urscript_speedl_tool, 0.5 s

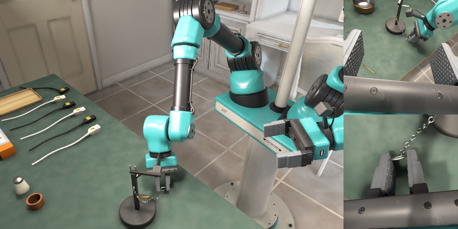R -30 705 597, 5 91 -40, -99 0 -13, 19. L 245 440 496, -97 22 -1, -1 -3 100, 94. Camera 728, 0 58 82, 100 0 0

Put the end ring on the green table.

speedl(in_tool([-0.002, 0.001, 0.005, 0.00, 0.00, 0.00]), a=5) # right
rq_move(205) # right
speedl(in_tool([0.000, 0.000, 0.000, 0.00, 0.00, 0.00]), a=5) # left
rq_move(0) # left
